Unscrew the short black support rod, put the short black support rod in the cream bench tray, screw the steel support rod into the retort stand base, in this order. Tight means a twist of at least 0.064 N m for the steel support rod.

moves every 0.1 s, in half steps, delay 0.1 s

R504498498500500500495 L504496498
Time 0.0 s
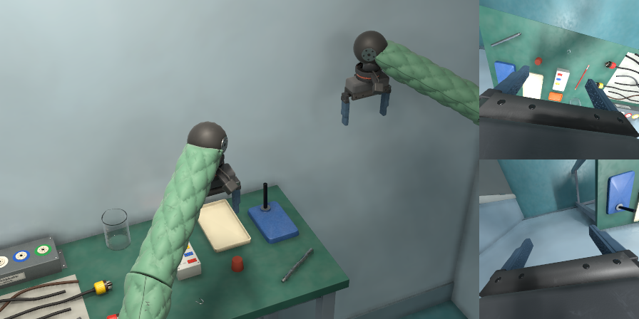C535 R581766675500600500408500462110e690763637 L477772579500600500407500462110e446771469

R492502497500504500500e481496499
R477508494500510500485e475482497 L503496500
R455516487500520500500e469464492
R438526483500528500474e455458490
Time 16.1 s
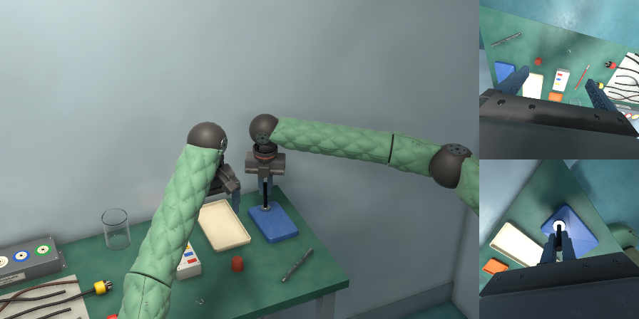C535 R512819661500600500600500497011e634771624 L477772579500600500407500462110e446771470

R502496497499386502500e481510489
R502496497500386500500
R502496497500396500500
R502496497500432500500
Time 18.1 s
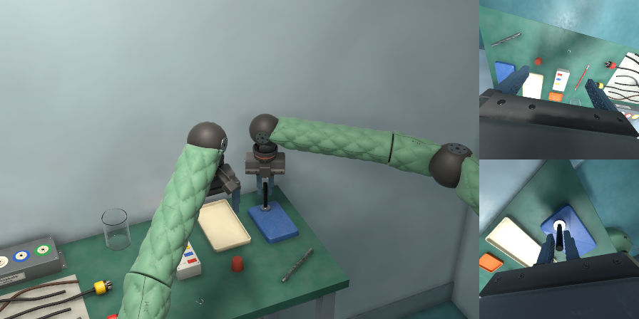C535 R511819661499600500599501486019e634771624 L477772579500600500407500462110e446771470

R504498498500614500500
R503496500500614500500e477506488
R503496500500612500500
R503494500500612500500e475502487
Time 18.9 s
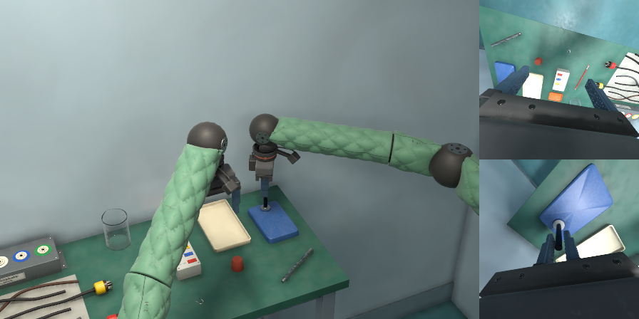C535 R511819661499600500480500402019e634771624 L477772579500600500407500462110e446771470

R503494500500612500500
R504496498500612500500e478512489
R504496498500614500500
R504496498499614502500e480506490
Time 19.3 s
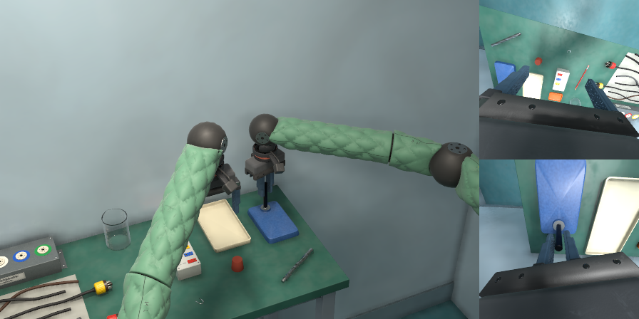C535 R512819661500600500415500447019e634770624 L477772579500600500407500462110e446771470

R501498498499616502500
R503496500500614500500e479504488
R504496498500612500500
R504496498500614500500
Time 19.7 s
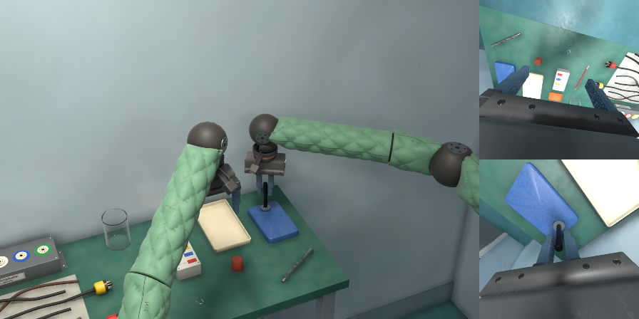C535 R512819661500600500403500525019e634770624 L477772579500600500407500462110e446771470

R504498498499614502500e477508491
R503496500500612500500
R503494500500616500500
R502498497500606500500e477508488
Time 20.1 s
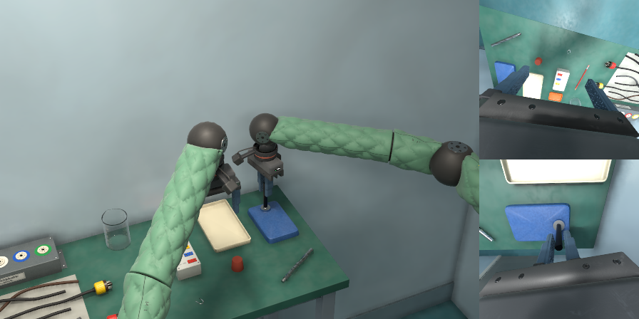C535 R512818661500600500452500588019e634769624 L478772579500600500407500462110e446771470

R504498498500568500500
hold
hold
R501496498500500500481
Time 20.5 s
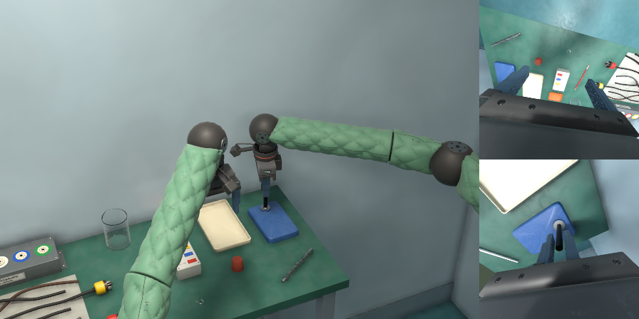C535 R512819661500600500491500600019e634769624 L477772579500600500407500462110e446771470

hold
hold
R504498498
hold
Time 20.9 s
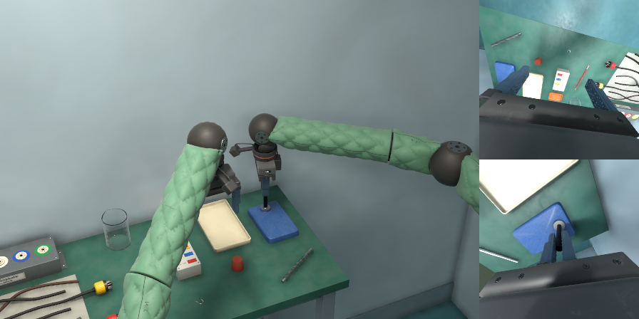C535 R511819661500600500491500600011e633769624 L477772579500600500407500462110e446771470

hold
R504498498500492500500
R504498498500454500500
R504498498500414500500e481512489
R504498498500392500500
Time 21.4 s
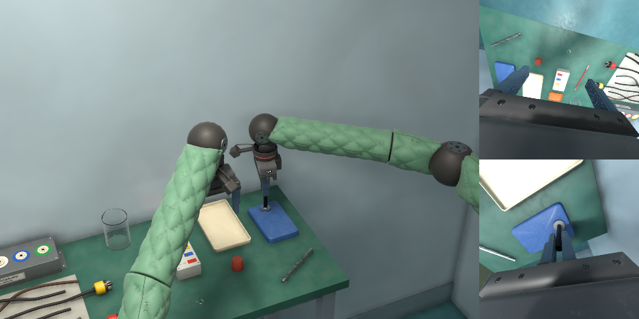C535 R511819661500600500478500598011e634769624 L477772579500600500407500462110e446771470

R504498498500386500500e481508489
R503498500500386500500
R503498500500384500500
R503498500500384503500e481514492
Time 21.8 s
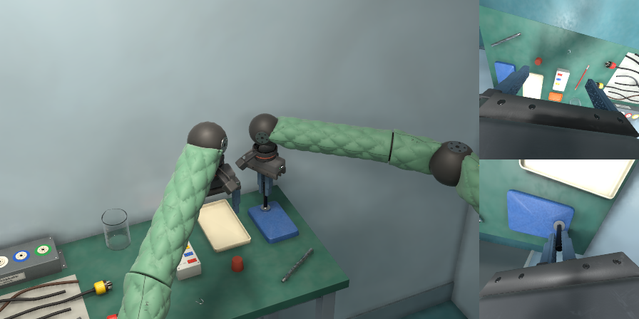C535 R512818661500600500416500554011e634769624 L478772579500600500407500462110e446770470

R503498500500386500500
R503498500500386500500e477506488
R503498500500386500500
R503498500502386501500
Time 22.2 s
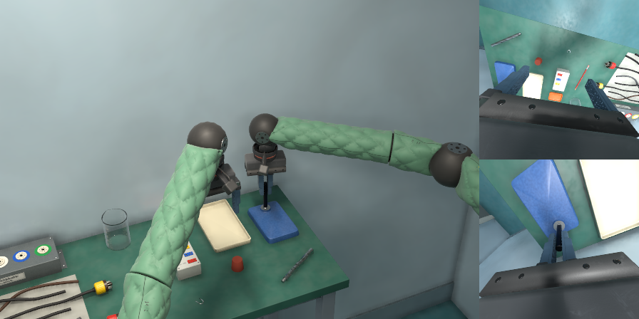C535 R512818661500600500403500476011e634770624 L477772579500600500407500462110e446771470

R503498500502388501500e477508491
R503498500500386500500
R501498498500386500500
R501498498502384501500e477508491
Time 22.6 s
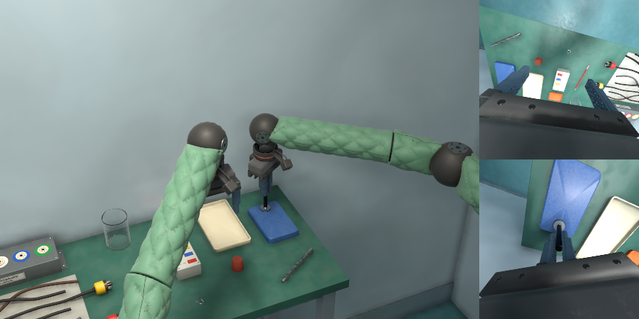C535 R512818661500600500451500413011e634770624 L477772579500600500407500462110e446771470

R501498498502386501500
R501498498500388500500
R501498498500386500500e477508488
R501498498500384500500
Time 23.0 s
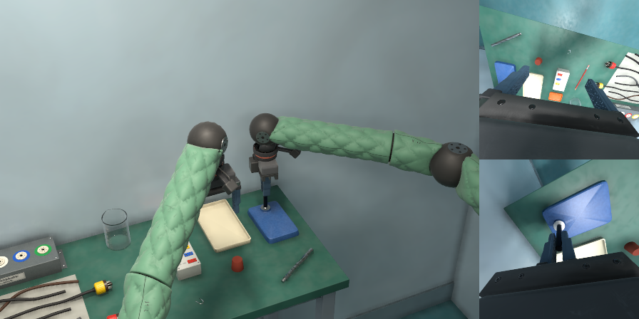C535 R512818661500600500530500405011e634770624 L478772579500600500407500462110e446771470

R501498498500384500500
R502498497502386501500e481512492
R502496497502386501500
R502498497500386500500
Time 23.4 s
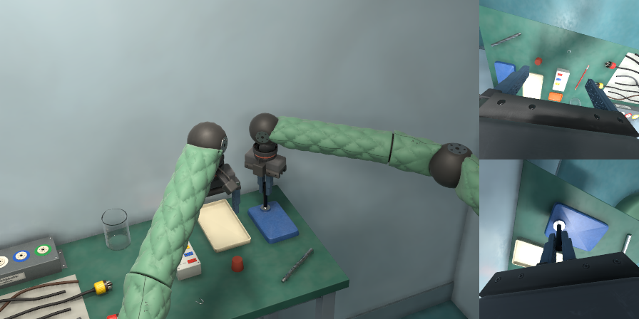C535 R512818661500600500590500457011e634770624 L477772579500600500407500462110e446771470

R502496497500386500500e477506488
R502496497500388500500
R502498497500388500500
R502496497500386500500e481510489
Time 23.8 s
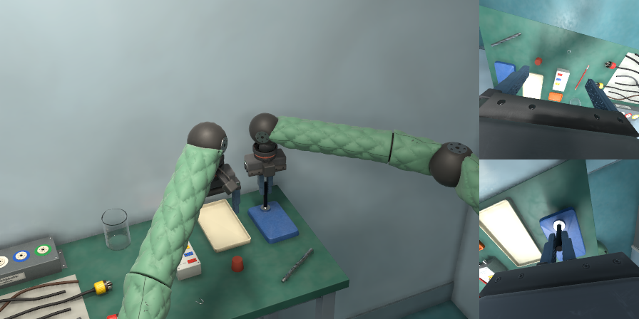C535 R512818661500600500593500536011e634770624 L477772579500600500407500462110e446771470

R502496497500392500500
R502498497500432500500
hold
hold
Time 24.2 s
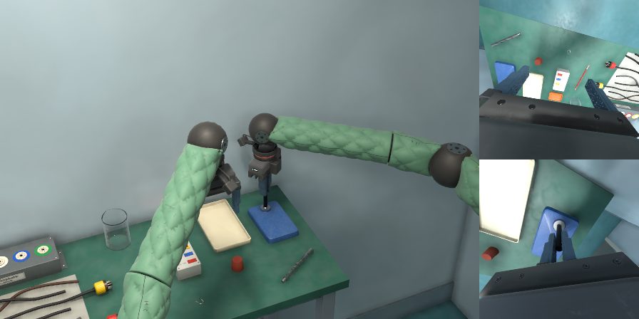C535 R511818661500600500549500587011e633770624 L478772579500600500407500462110e446770469

R504498498
R504498498499500502510
R504498498499500502508
hold
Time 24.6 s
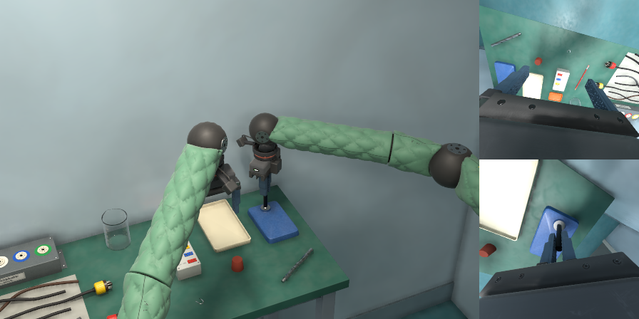C535 R511818661500600500546500589011e634771624 L477772579500600500407500462110e446770469

hold
R504494498500508500500
R504494498500546500500e474504489
R502496497500588500500
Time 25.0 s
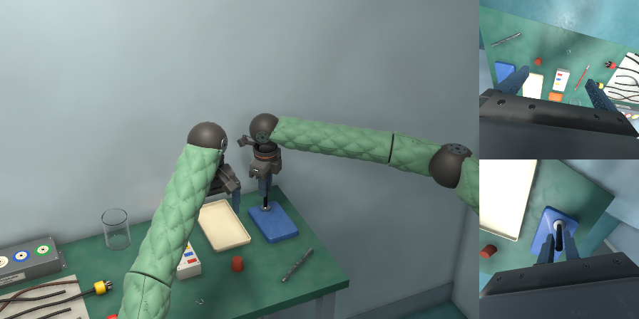C535 R512818661500600500551501586019e634771624 L477772579500600500407500462110e446770469

R503496500500610500500e477506488
R503494500500612500500
R504496498500614500500e475504490
R504498498500612500500
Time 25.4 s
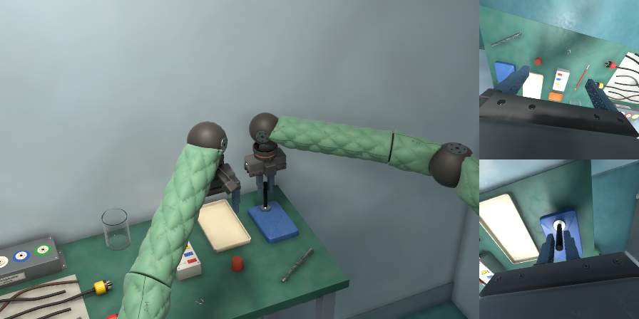C535 R512818661500600500596500526019e634770624 L477772579500600500407500462110e446771470

R503496500500614500500
R503498500500614500500e477506488
R502498497500614500500
R504494498500614500500
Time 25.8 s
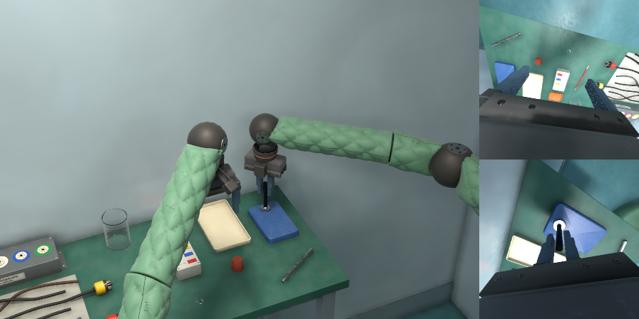C535 R512819661500600500585500448019e634770624 L477772579500600500407500462110e446771470

R504496498500612500500e481510489
R503496500500614500500
R503496500500614500500e479506488
R504498498499614502500
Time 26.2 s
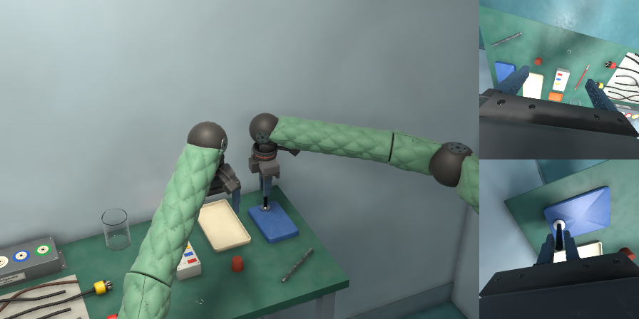C535 R512818661500600500521500402019e634770624 L478772579500600500407500462110e446770470

R504496498499614502500e477504491
R504498498500614500500
R503496500500612500500
R502496497500616500500e477510488
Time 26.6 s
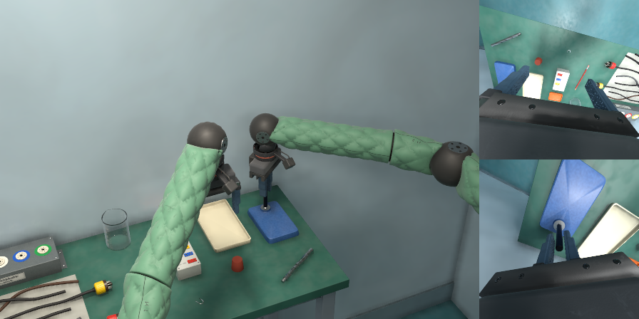C535 R512818661500600500443500417019e634769624 L477772579500600500407500462110e446771470

R504496498499614502500
R504496498499612502500e480504490
R503498500499612502500
R503496500500612500500
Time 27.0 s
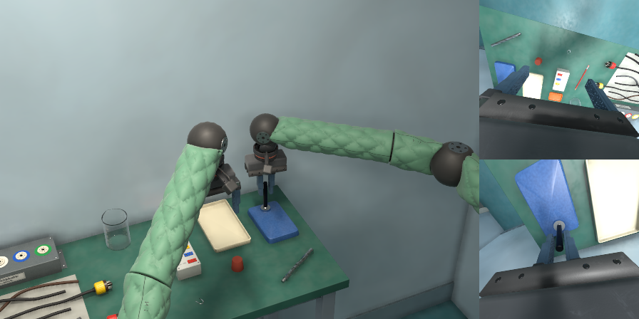C535 R512818661499600500401499485019e634770624 L478772579500600500407500462110e446771470

R504496498498614499500e479508488
R504496498500614500500
R501496498500614500500
R502498497500614500500e475506487
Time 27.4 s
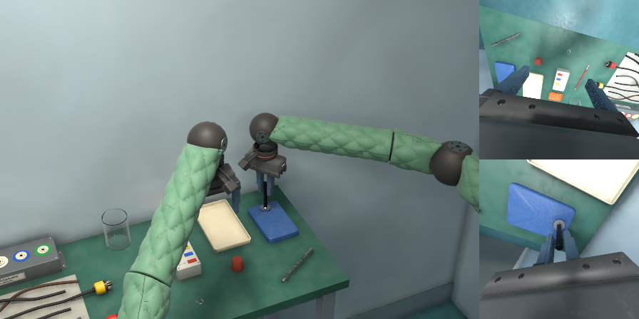C535 R512818661500600500421500562019e634769624 L477772579500600500407500462110e446770470

R503496500500614500500
R504494498500604500500
R504498498499566502500
R504498498502526501500
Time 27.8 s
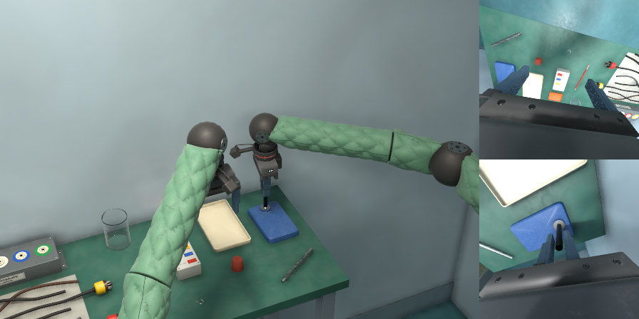C535 R512818661500600500486500599019e634769624 L477772579500600500407500462110e446771470

hold
R502496497500500500481
hold
hold
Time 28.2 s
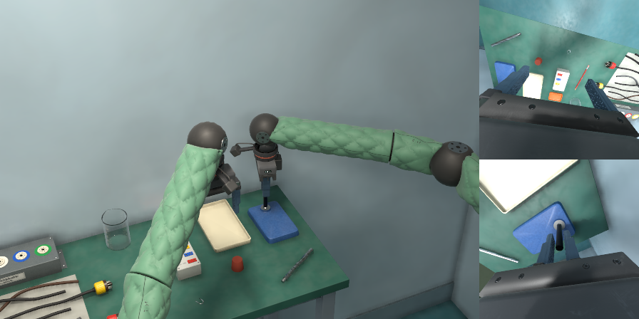C535 R512818661500600500491500600019e634769624 L477772579500600500407500462110e446771470

hold
hold
hold
R504496498500492500500
R504496498500454500500e481504489
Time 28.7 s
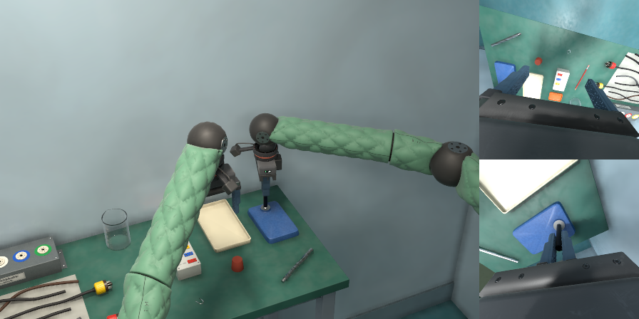C535 R512818661500600500491500600011e634769624 L477772579500600500407500462110e446771470

R504496498500414500500
R504496498500390500500
R504496498500388500500e477508488
R504496498500386500500
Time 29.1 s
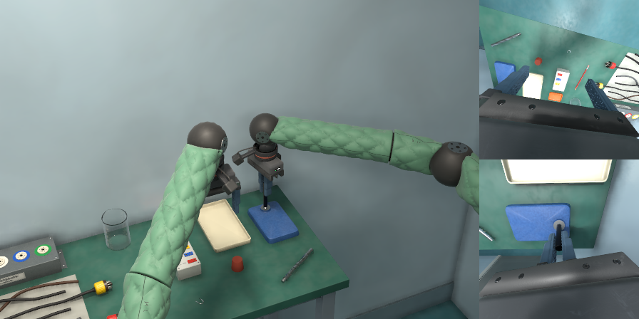C535 R512818661500600500435500576011e634770624 L477772579500600500407500462110e446771470

R504496498500386500500
R504496498500386500500e478510489
R504496498500384500500
R504496498500386500500
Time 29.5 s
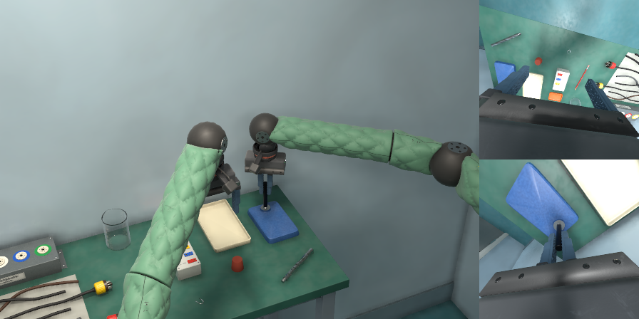C535 R512818661500600500400500505011e634769624 L477772579500600500407500462110e446771470

R504496498500388500500e477508488
R504496498500388500500
R504496498500388500500
R504496498500388500500e477508488
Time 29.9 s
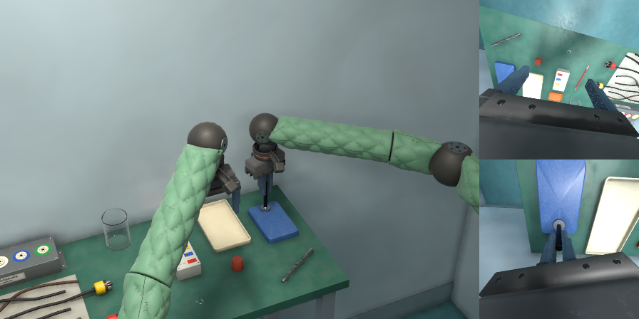C535 R512818661500600500428500431011e634769624 L477772579500600500407500462110e446771470

R504496498500386500500
R504496498500384500500
R504496498500386500500e481512489
R504496498500386500500
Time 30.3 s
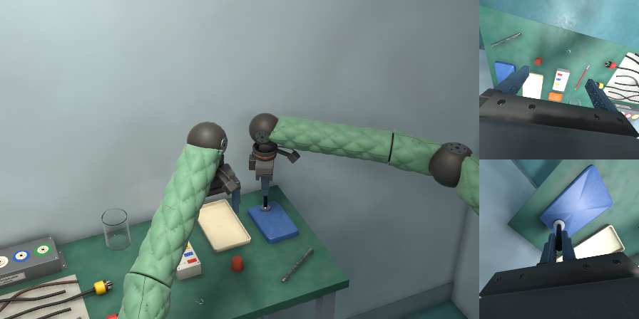C535 R512818661500600500501500400011e634770624 L477772579500600500407500462110e446771470

R504496498500388500500e477504488
R504496498500388500500
R504496498500386500500
R504496498500386500500e481512489
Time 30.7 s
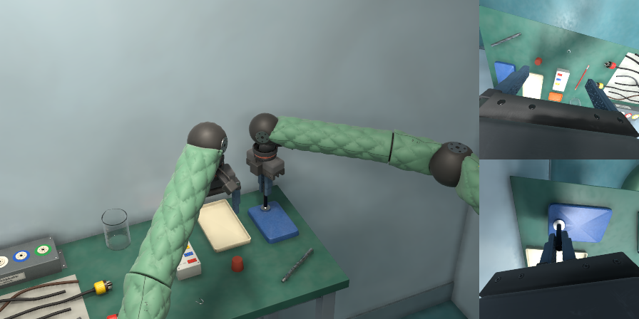C535 R512818661500600500573500432011e634770624 L477772579500600500407500462110e446771470

R504496498500388500500
R504496498500386500500e477506488
R504496498500386500500
R504496498500388500500
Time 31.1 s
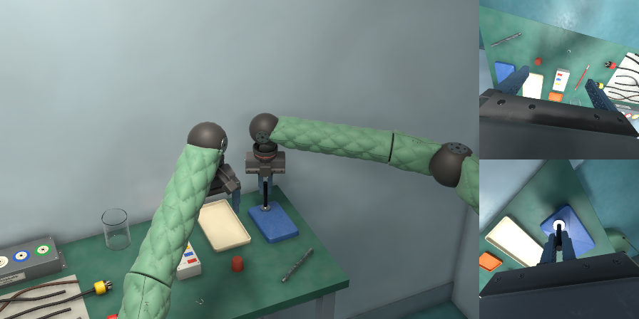C535 R512818661500600500600500506011e634770624 L477772579500600500407500462110e446771470

R504496498500386500500e478508489
R504496498500386500500
R504496498500394500500
R504496498500432500500
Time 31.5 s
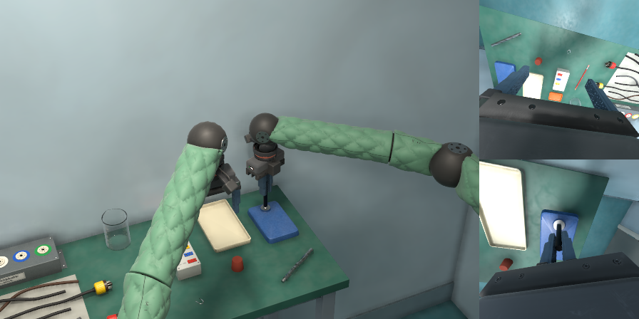C535 R512818661500600500564500577011e634770624 L477772579500600500407500462110e446770470

R504496498500474500500
hold
hold
R504496498500500500510
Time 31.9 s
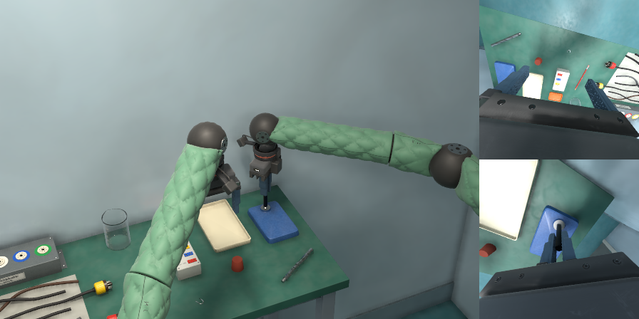C535 R512818661500600500547500588011e634771624 L477772579500600500407500462110e446771470

R504496498500500500508
hold
hold
R501496498500508500500e475500487
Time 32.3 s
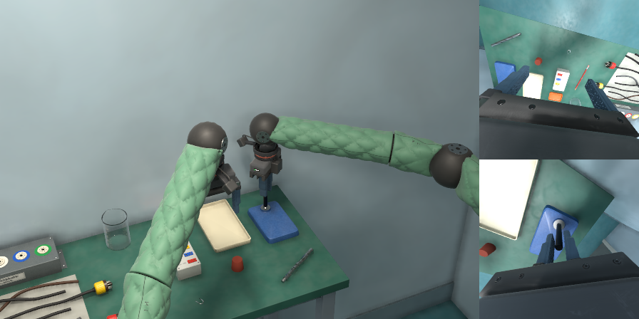C535 R512818661500600500547500588019e634771624 L478772579500600500407500462110e446771470

R501496498500546500500e475500487
R503496500499586502500
R503498500499610502500
R503498500500614500500e477506488
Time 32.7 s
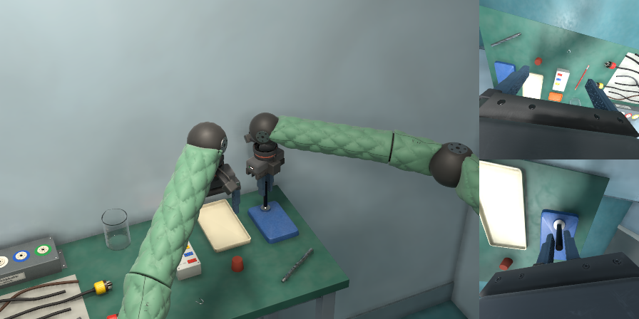C535 R512818661499600500578501563019e634770624 L477772579500600500407500462110e446771470

R502496497500614500500
R504494498500612500500
R504498498500616500500e481510489
R503498500500616500500
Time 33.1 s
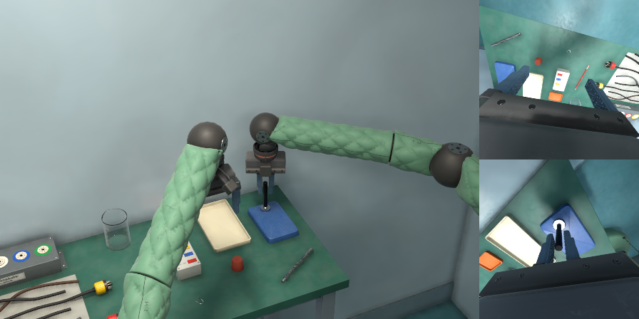C535 R512818661500600500599500487019e634770624 L477772579500600500407500462110e446771470

R503496500500614500500e477504488
R504496498500614500500
R504494498500612500500
R502496497499614502500e475506490
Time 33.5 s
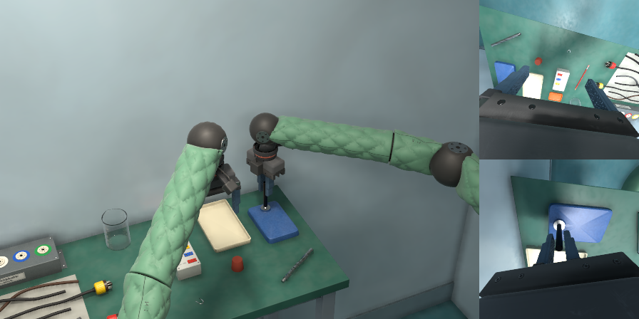C535 R512818661500600500557500418019e634770624 L477772579500600500407500462110e446771470

R501498498499612502500
R503496500500614500500
R504498498498612499500e475506487
R504496498500616500500
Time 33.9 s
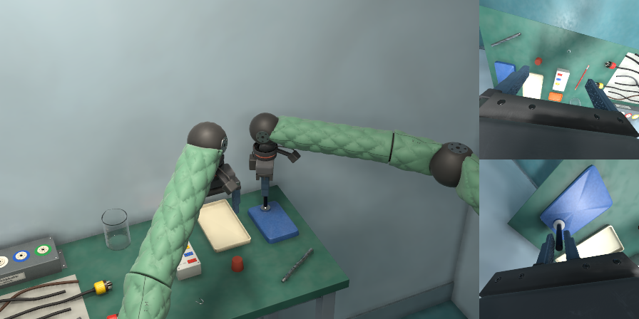C535 R512818661500600500480500402019e634770624 L477772579500600500407500462110e446771470

R503494500500612500500
R504496498499612502500e477510491
R502498497499612502500
R504496498500612500500
